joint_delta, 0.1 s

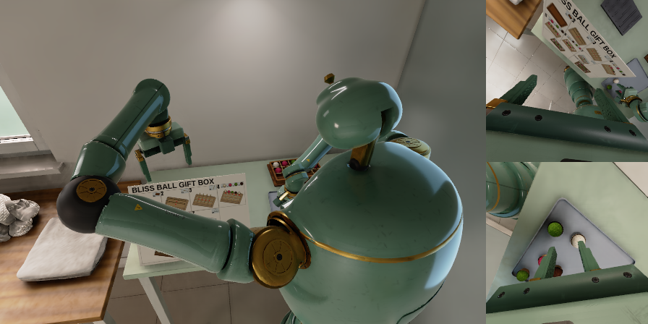R joints 84 31 -113 124 -139 87 -35, 304 -109 80, 0 -1 -100, 95 31 0, 42. L joints 137 51 -112 101 159 -121 88, 425 277 433, 0 0 -100, 0 -100 0, 110. Torso joints 416. Base. Camera -178 433 891, 66 -44 -61, -58 -81 -3

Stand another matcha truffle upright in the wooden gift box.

R472465489512460509553500 L500499500500500501500500 B500500500
